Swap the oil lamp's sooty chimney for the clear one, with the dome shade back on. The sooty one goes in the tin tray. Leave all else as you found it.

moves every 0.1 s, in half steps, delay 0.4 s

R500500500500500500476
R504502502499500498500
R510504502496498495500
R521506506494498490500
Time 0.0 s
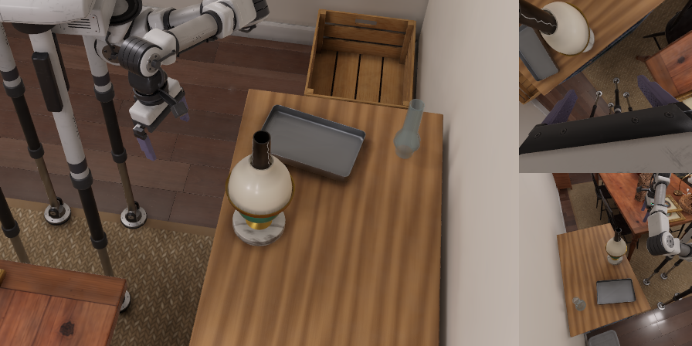C552 R457809507515599498448506415110e496778580

R532510510491496484500
R544516515488494479500
R554518517485494476500
R559518518484494472500
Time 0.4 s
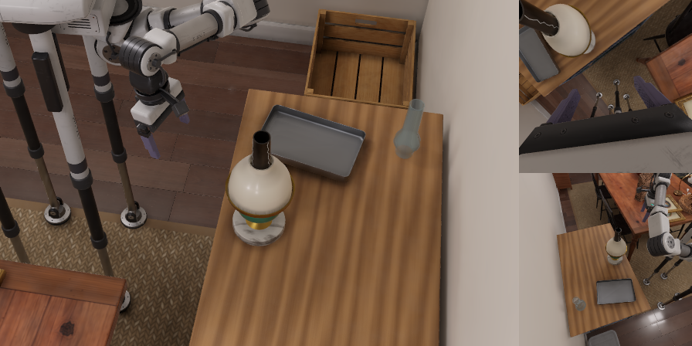C552 R458810508517598496449505414091e496778581

R561520519484494472500e507510552
R559520521484494472500e507512552
R559518521484494472500e505510553
R559518521483494470500
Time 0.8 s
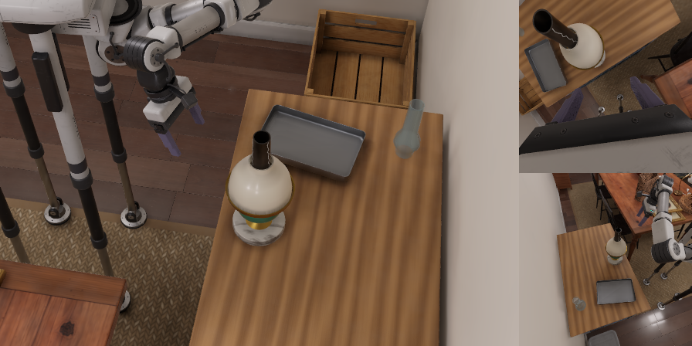C552 R469813511534593488454505412086e497778590

R558518519483494470500
R554516517484494474500
R544512515488494479500
R532510513491496484500
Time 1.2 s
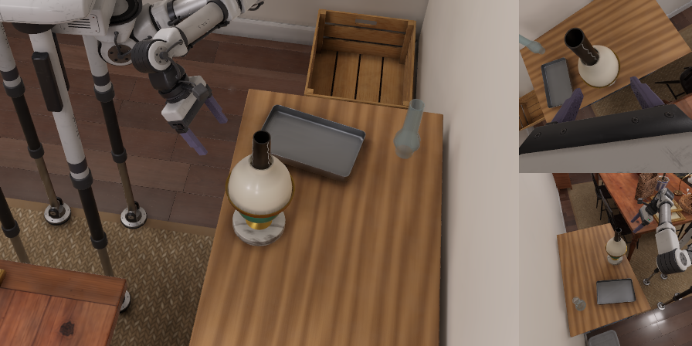C552 R482817516554582479459504409086e499780602

R519506507494498490500
R511502504496498495500
R507502502
hold
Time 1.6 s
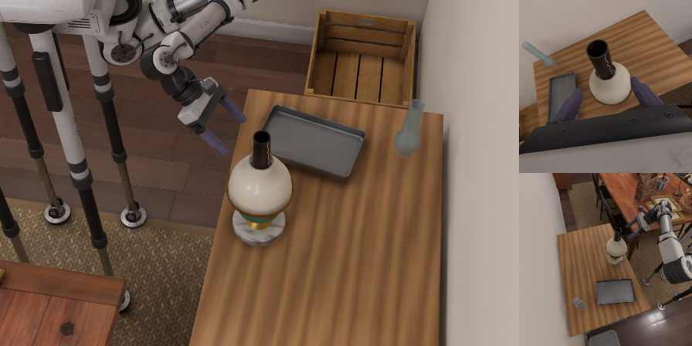C552 R493821519569568474463501407086e498782612

hold
hold
hold
hold
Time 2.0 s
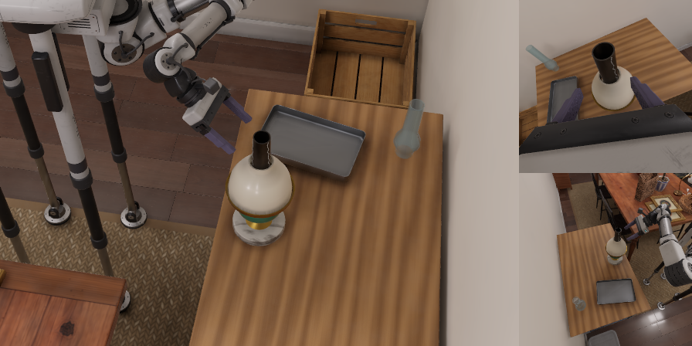C552 R495821520571565473464500407086e498783614

R505506496
R514514491
R524526485500502500500
R530534480
R536538478
R540540477500502500500
R539538481
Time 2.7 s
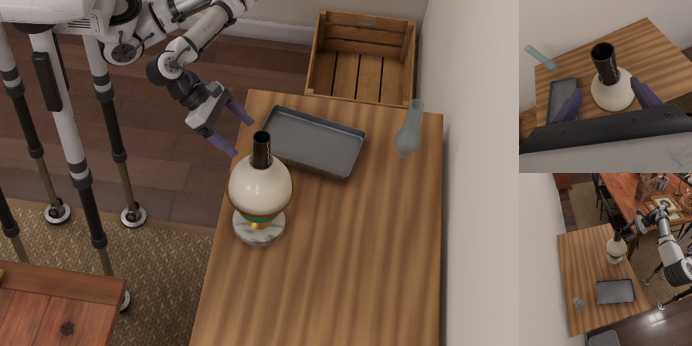C552 R497824519571565473464500407086e499783614

R532530486
R522522489
R518516493
hold
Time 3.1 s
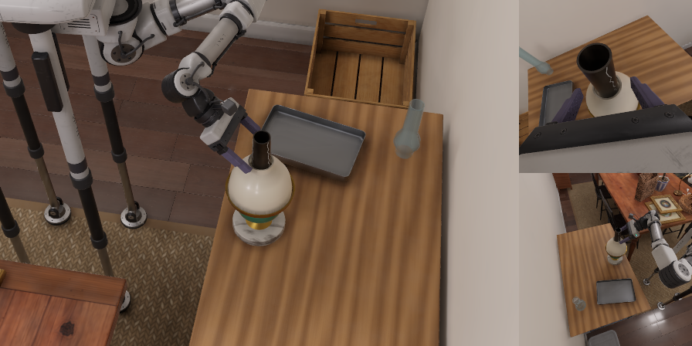C552 R505832514571565472463500407086e501788613

hold
R500500500
R500500500500500500461
hold
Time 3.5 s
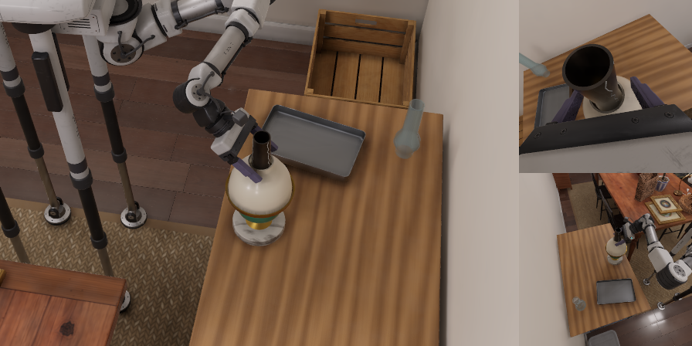C552 R510837512571565472463500407086e502791612

hold
hold
hold
hold
hold
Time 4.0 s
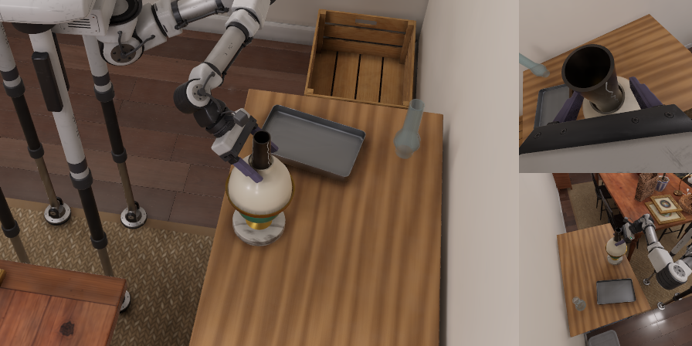C552 R510837512571565472463500407075e502791612

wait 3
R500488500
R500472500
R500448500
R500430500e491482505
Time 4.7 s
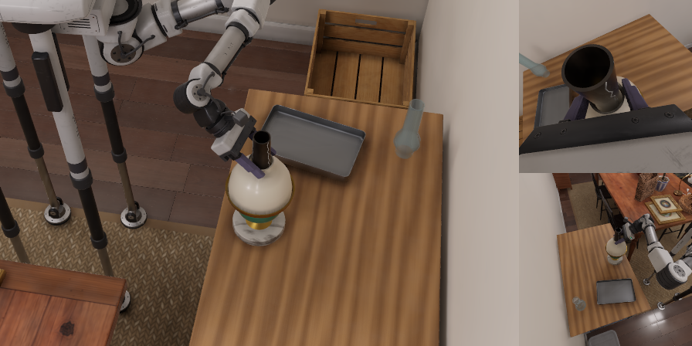C552 R510837512571565472463500407058e502791612

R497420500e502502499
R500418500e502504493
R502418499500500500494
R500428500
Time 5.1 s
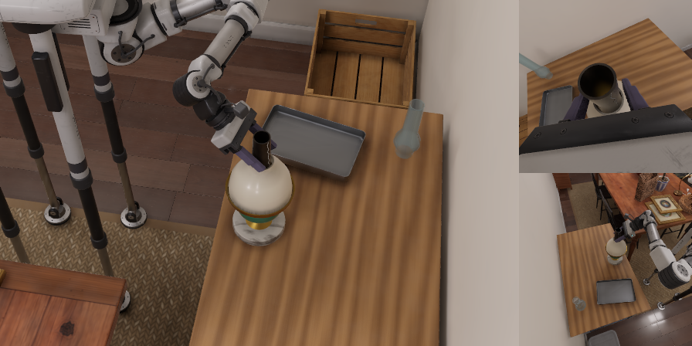C552 R510828512571565472463500407058e501789613

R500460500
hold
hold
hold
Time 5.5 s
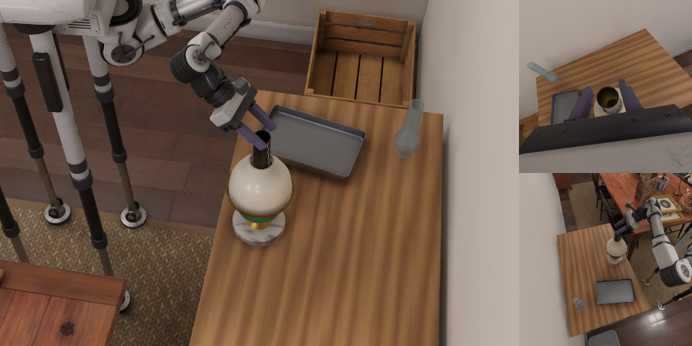C552 R510811512570565471462500407048e500787612

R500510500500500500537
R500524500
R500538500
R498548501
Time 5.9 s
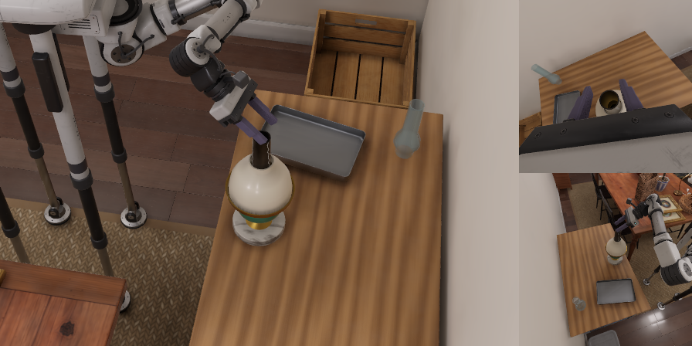C552 R510808512570565471463500407049e499785612

R498554501
R500556500
R500556500
R498554501
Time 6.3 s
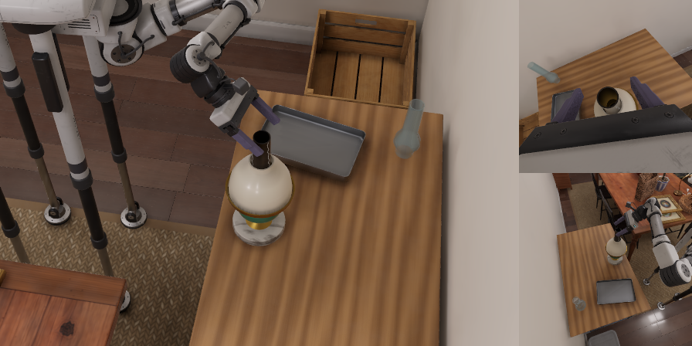C552 R510814512570565472463500407086e500787612

R497552500
R499548498
R500538500499500498500
R500528500
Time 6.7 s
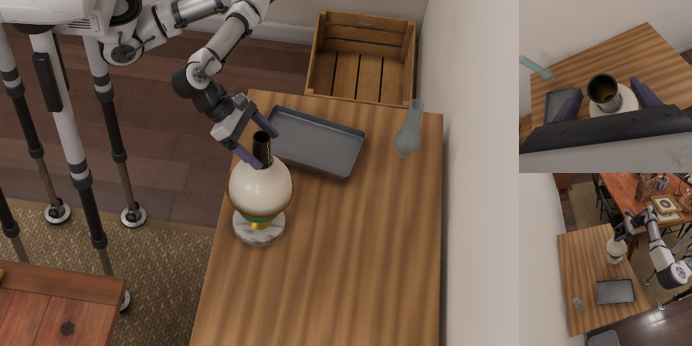C552 R510826512571565472463500407086e502791612

R498514501
R498504501
hold
R500500500500500500460
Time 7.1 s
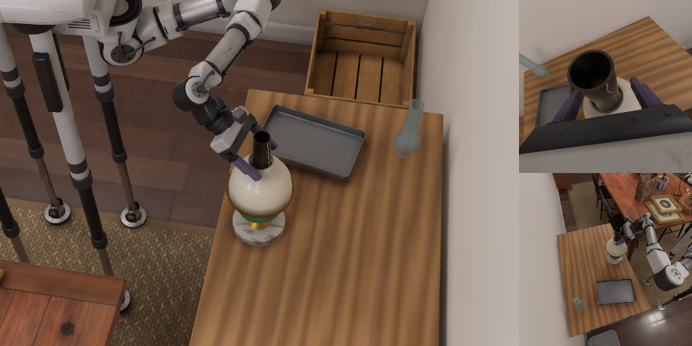C552 R510836512571564471463500407086e503795612

hold
hold
hold
hold
hold
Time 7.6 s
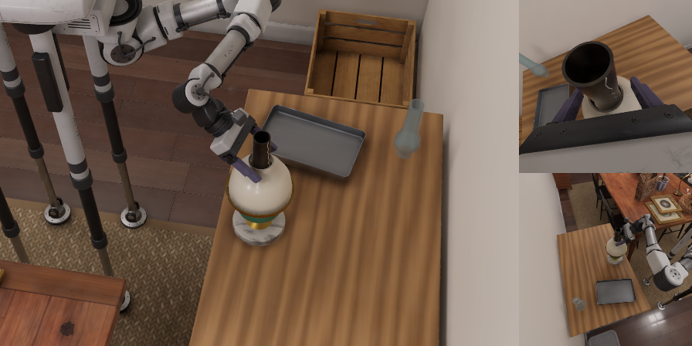C552 R510837512571564471463500407086e504796612

hold
hold
R500490500
R500478500
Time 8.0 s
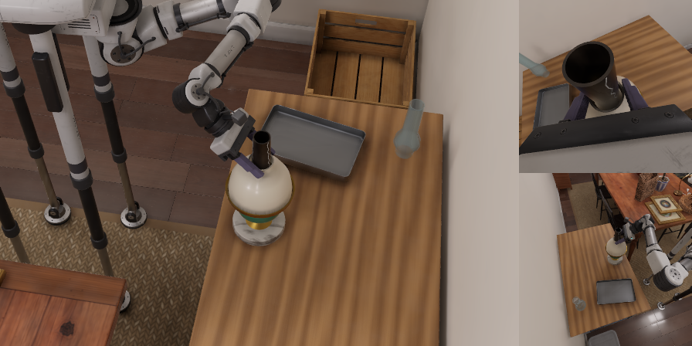C552 R510837512571564471463499407058e504796612

R500460500
R500450500
R500456500
R500470500
R500484500500500500500
hold
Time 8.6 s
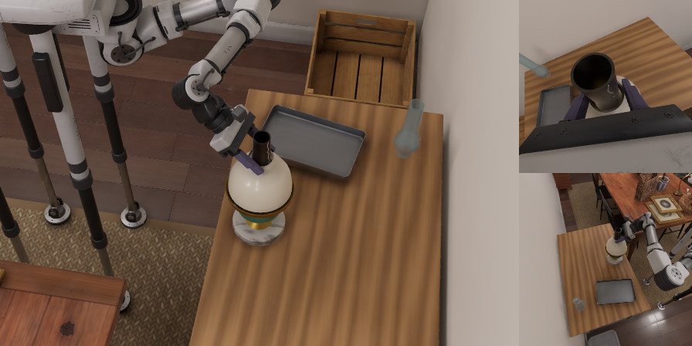C552 R510832512571564471463500407058e503794612

hold
hold
R500488500
R500472500
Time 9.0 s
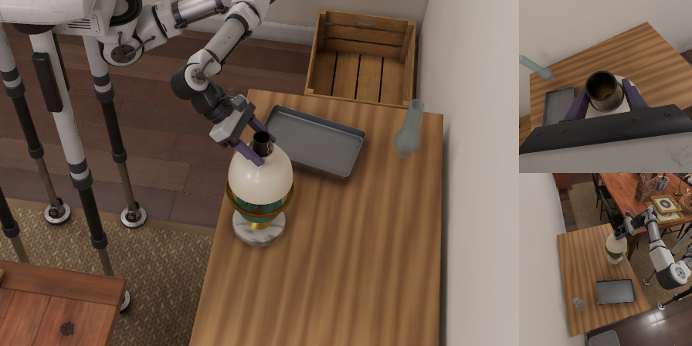C552 R510825512571565471463500407058e502792612

R498450501
R498432501
R500418500
R500412500
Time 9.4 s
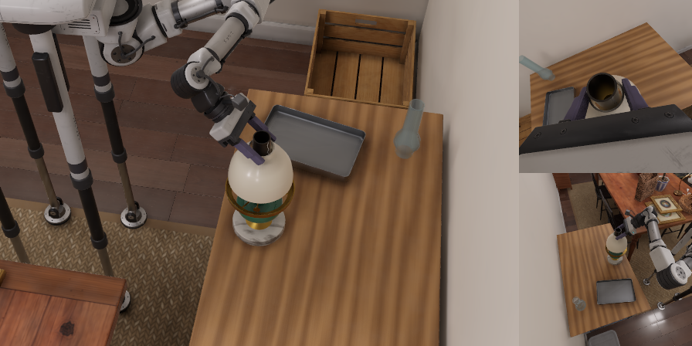C552 R510824512571565471463500407058e502791613

R505404496
R513400494500502500500
R527402488500506500500
R544412481499510498500e495488488
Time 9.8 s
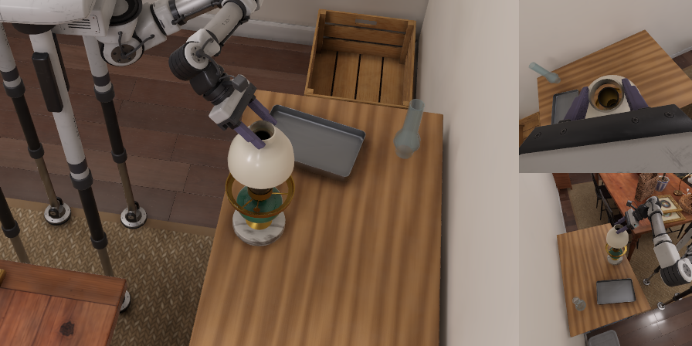C552 R510808512571565471463500407058e500786613

R566434473499514498500e507510484
R581458466499518498500e524538472
R591486462499520498500e529550473
R596508459499520498500e523546478
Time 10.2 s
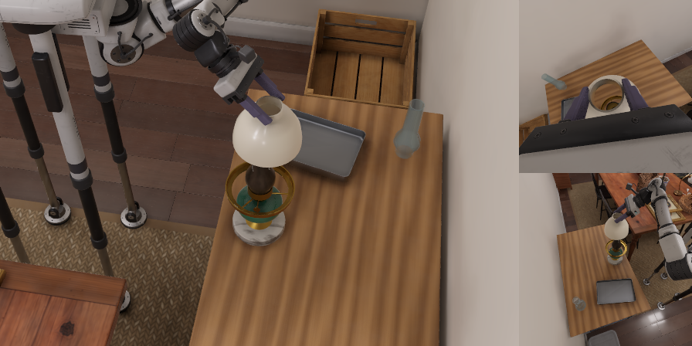C552 R514787510569565469460500408058e496778611

R594524460499520498500
R591534462499520498500
R590544464499518498500
R585554465500518500500
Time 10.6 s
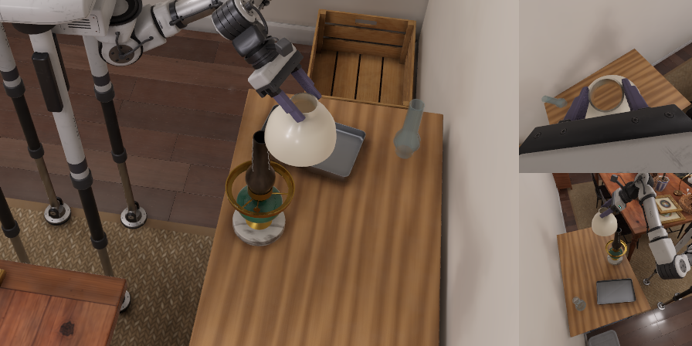C552 R533780503565565460448500415058e500784606

R577564467500516500500
R568572469499514498500
R560580475499514498500
R554588478500512500500
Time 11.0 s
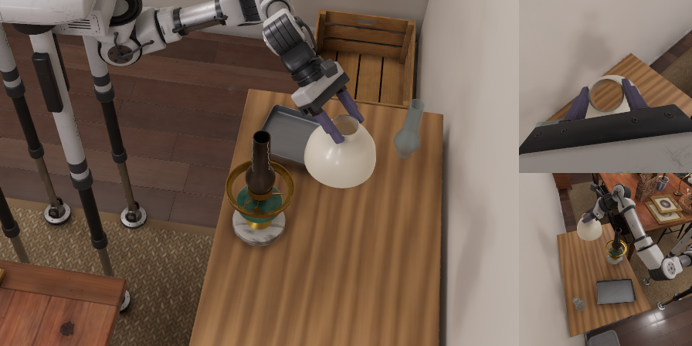C552 R553789494559565451436499423058e504793602

R546594480500510500500
R537598482500508500500
R531602487500508500500
R524604488500506500500
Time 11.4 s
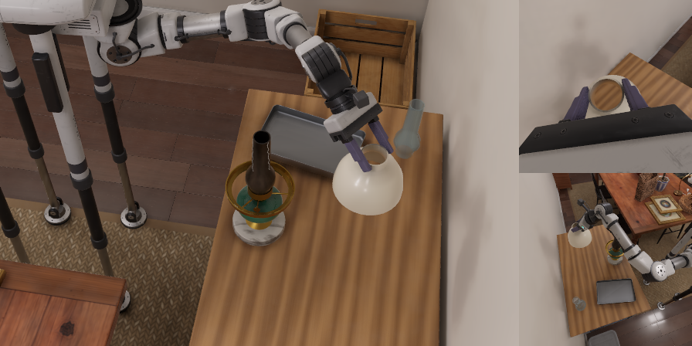C552 R568805489553564445428500431058e507804598

R521604490500504500500
R515602493500504500500e499564498
R512604495
R507602496498502501500
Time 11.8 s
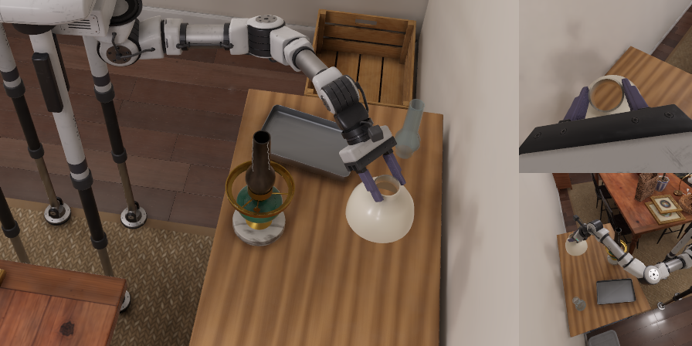C552 R576827485549564442424500435058e509816596

R504592499
R503576500
R500554500
R498534501
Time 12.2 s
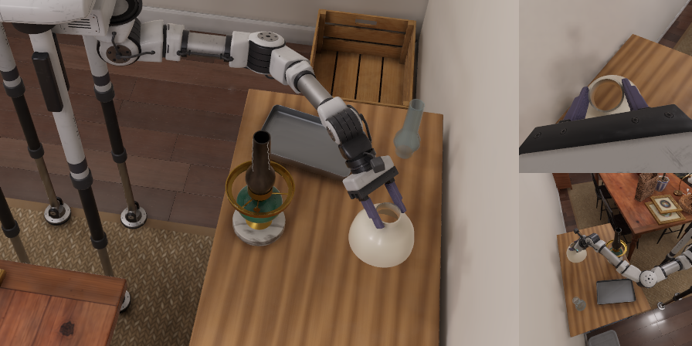C552 R579850483548564440422500437058e508830596

R498514501
hold
hold
hold
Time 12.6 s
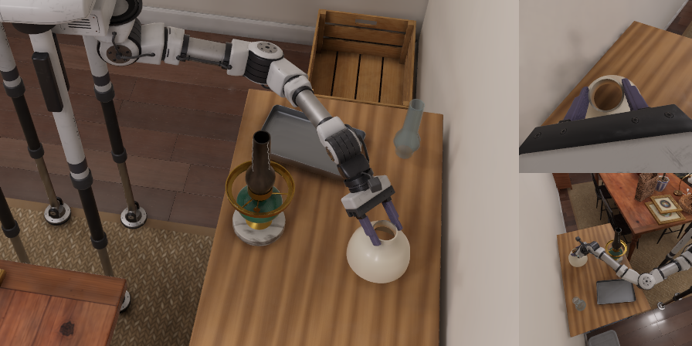C552 R580865483547564440422499437058e507839596

R500508503
R500518503
R500524503
R500526503
R500524503
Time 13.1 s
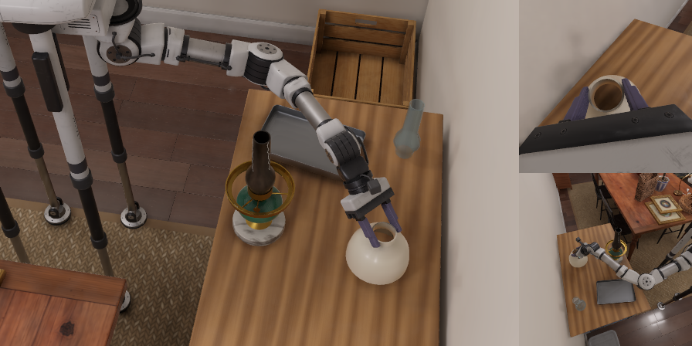C552 R580867483547564440422499437058e507840596

R500516500
R500506500
hold
R498500501
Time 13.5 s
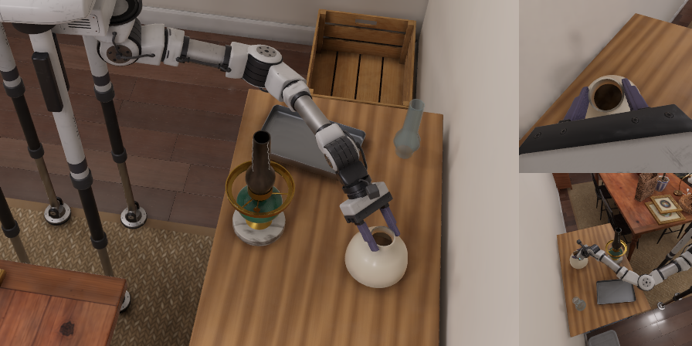C552 R580872484547564440422499437058e506842597

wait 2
R500504500
R500506500
hold
R500506500
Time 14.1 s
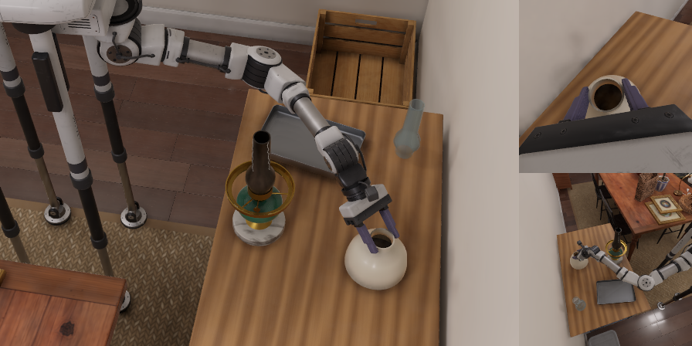C552 R579874484548564440422499437058e506844597

hold
hold
R500508500501500502528
hold
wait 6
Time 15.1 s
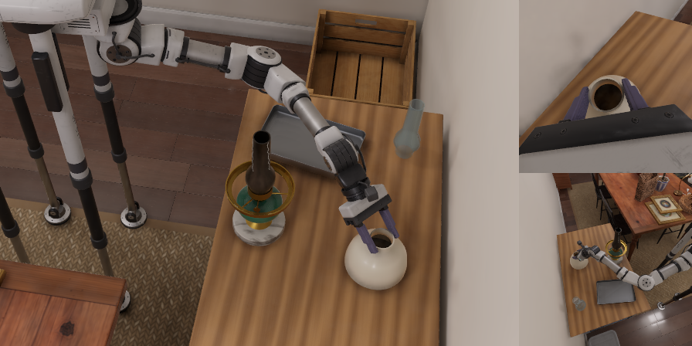C552 R579874484548564440422500437061e506844597

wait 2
R500488500500500500488
R500472500
R498450501501498502500
R497430503503498503500
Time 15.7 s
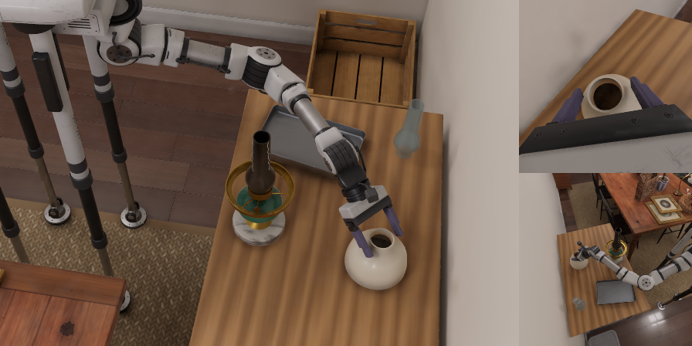C552 R579875484547565440422499437086e506844597

R494412502504498505500
R493402504507498505500
R490396503507496505500
R487394506505496506500
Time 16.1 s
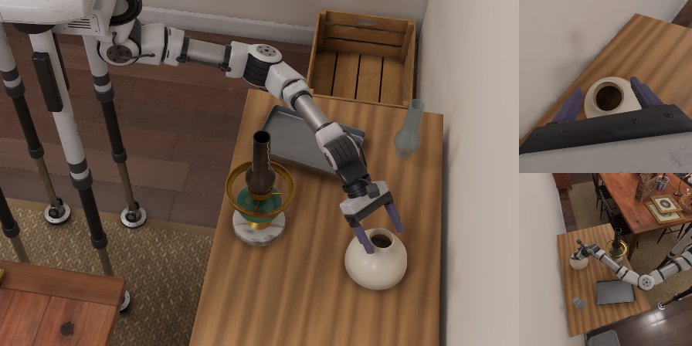C552 R579869484548565441422499437086e507841597

R482396507505498506500
R479398510507498505500
R472400513508496506500
R466400516508496506500
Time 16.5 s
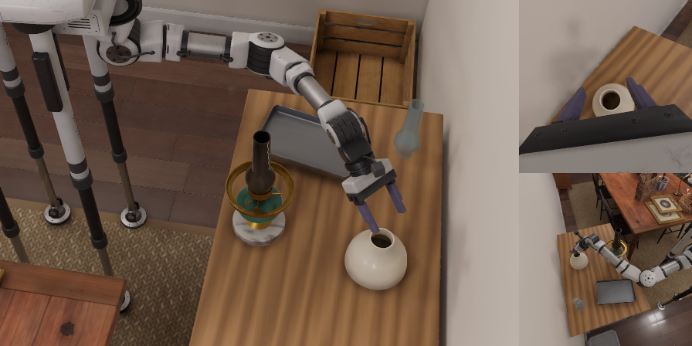C552 R578848485547569444424499435074e508828595

R456406519508496506500
R447414524506496508500
R434426530506496508500
R422440534508496506500
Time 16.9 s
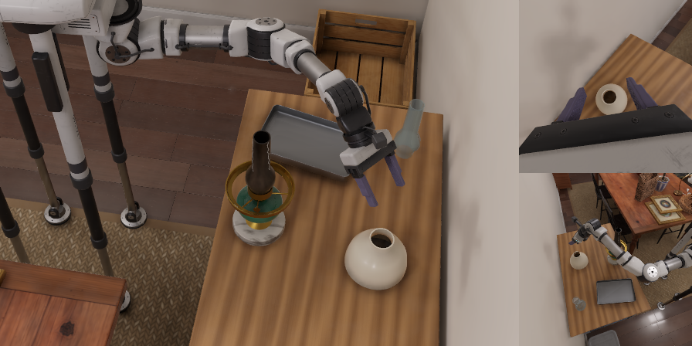C552 R573826487545573449425499433074e508813593

R413462539508496506500
R405482543508496506500e495488541
R404502544506496508500
R403514543505496506500
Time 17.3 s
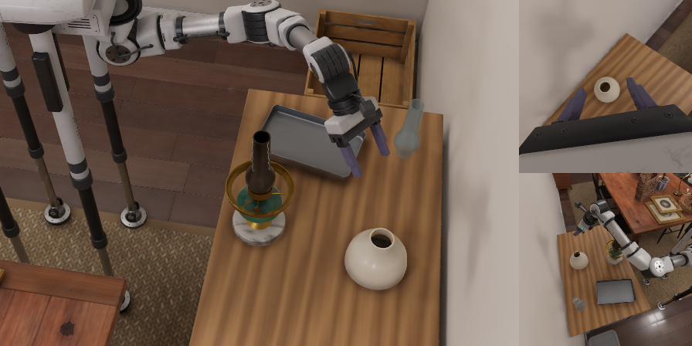C552 R561806492542578454427498431074e506801594

R403522543507498505500
R403524543507498505500
R403524543505498506500e497506531
R404522541505498506500
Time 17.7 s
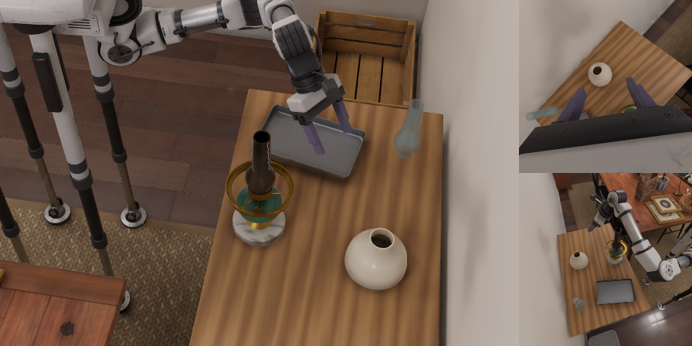C552 R541801501540582459430499429074e505797603

R414520538505496506500
R426518531
R450514521503500503500
R471508512503500503500e493486514
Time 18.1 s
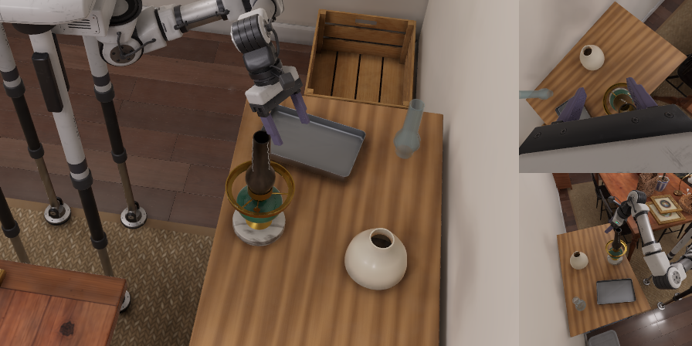C552 R520805510538585463431500427074e504797612

R484504506e490478513
R493502504e490480513
Re495490507
hold
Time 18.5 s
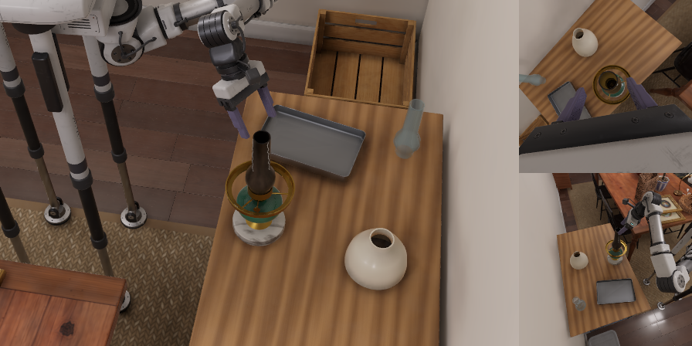C552 R504809517537586466433500426074e503796616

hold
hold
hold
R505512496
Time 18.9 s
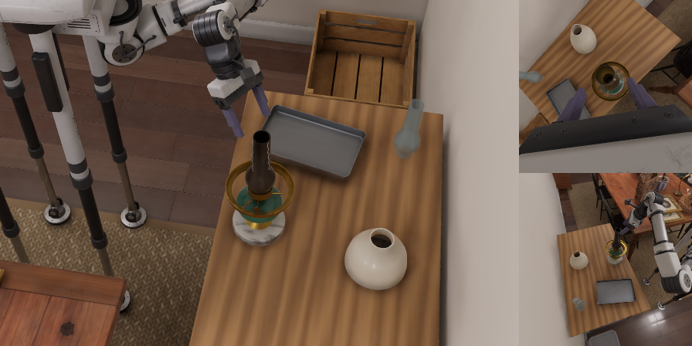C552 R502809518536587467433500426074e501792618

R508526491
R516544484
R522556479
R523560478
R520556480498500501500
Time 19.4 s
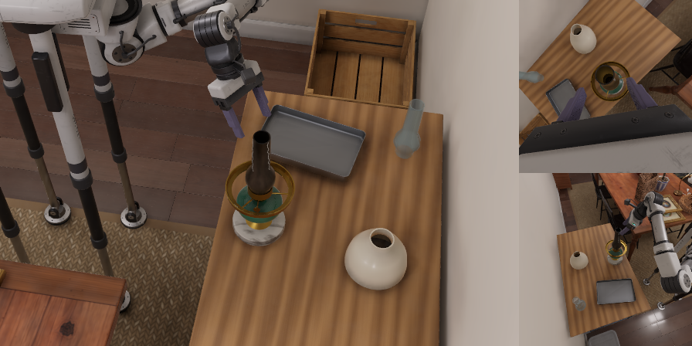C552 R502810517536587467433500426074e501793618

R516544484
R511530491
R505514496
R502504499
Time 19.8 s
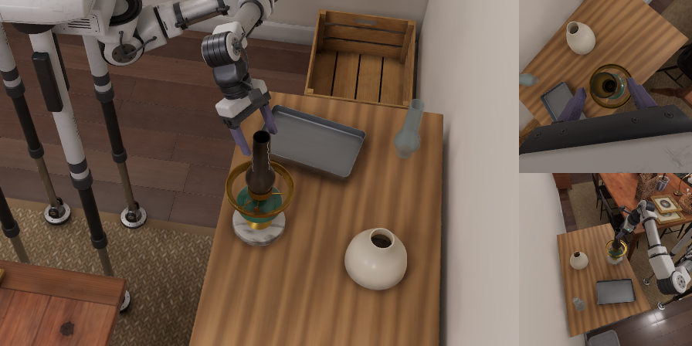C552 R506822513536587467433500426074e503798617

hold
R500500500500500500460
R500500500500500500460
R500500500500500500460
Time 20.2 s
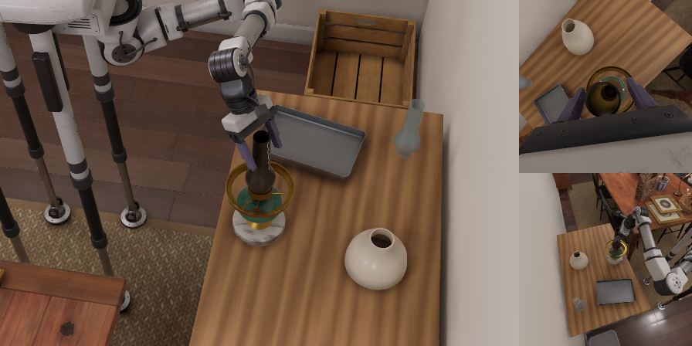C552 R509829511536587466433499426074e504802616

hold
R500500500500500500467
hold
hold
hold
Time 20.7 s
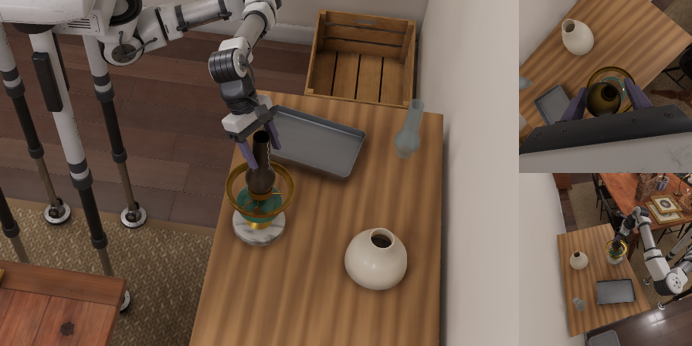C552 R509829511536587466433499426059e504802616

R500500500500500500492
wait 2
R500486500
R501470502
R503450503
R504434507500498500500
R518438524500494500500e491476508
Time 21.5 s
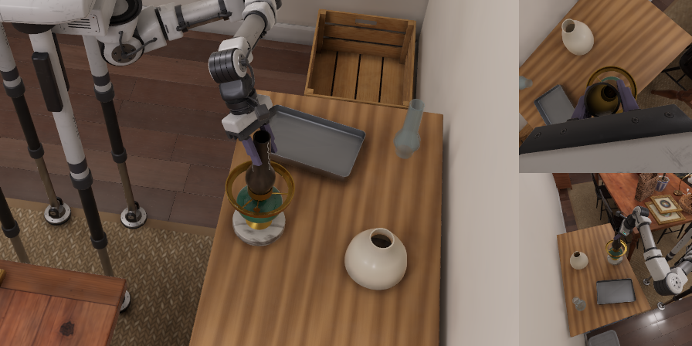C552 R509829511536587466433499426040e504802616

R535452541500490500500e491490523
R554478561500484500500
R567500577500480500500
R571518584502480499500
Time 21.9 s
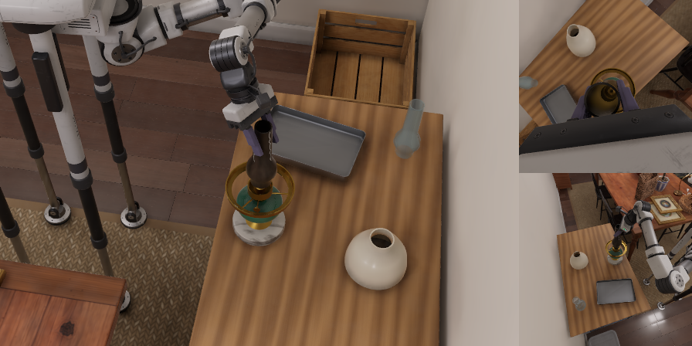C552 R509819512536587466433499426040e503797616

R571528584502480499500
R567538582500480500500
R568542581500480500500
R567546580500482500500e481542552
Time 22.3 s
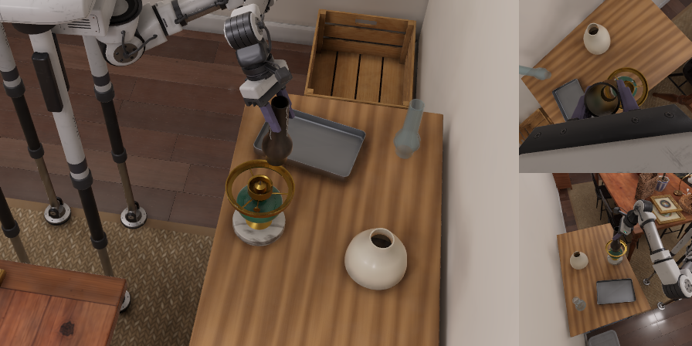C552 R520813524539587470442499419040e501797625

R564548577500482500500
R562556576500482500500
R559562573502482499500
R555570566500484500500
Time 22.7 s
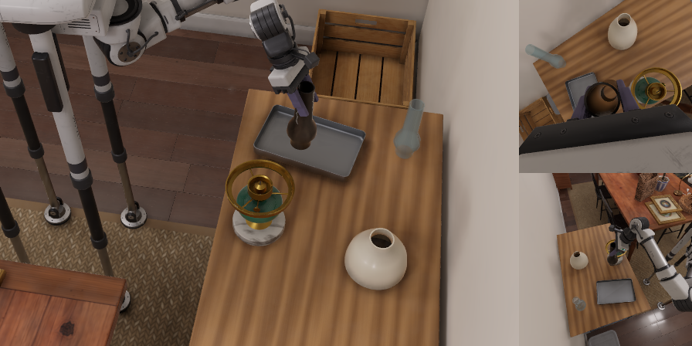C552 R536821543543587477455499411040e496803639

R548578557500486500500
R535580541500490500500
R522574526500494500500
R510556512500496500500
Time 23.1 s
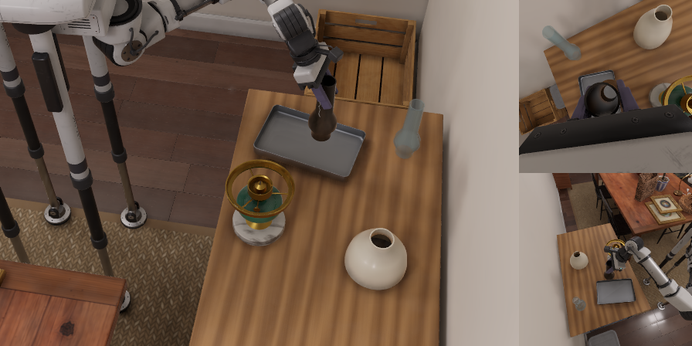C552 R549833560546587483467499406040e492812649

R501536504
R497516500
hold
hold
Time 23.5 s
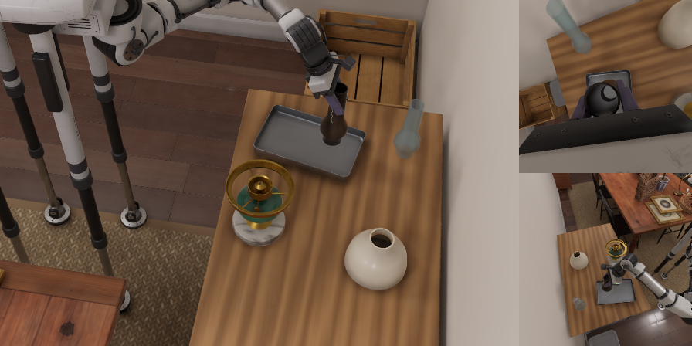C552 R557851569547587486474499403040e488822654

R497512503
R494526502
R494538502
R494542502
